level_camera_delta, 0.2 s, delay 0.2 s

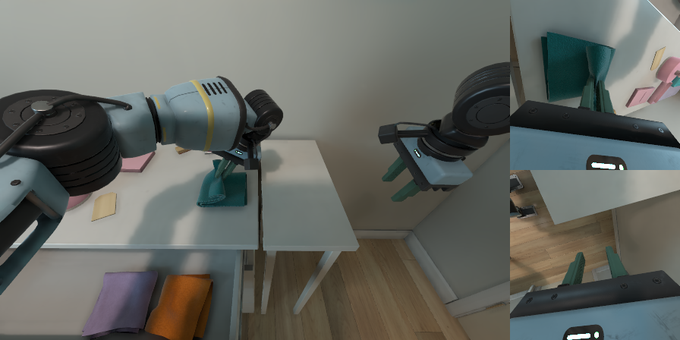R 301 297 276, 0 98 19, 1 -19 98, 40. L -92 353 374, -51 86 -1, -86 -51 -1, 7. Base. Head 0 42. Camera 1243, 0 67 74, 100 0 0

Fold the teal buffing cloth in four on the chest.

R500500500 L523521499501500508497 B500500500
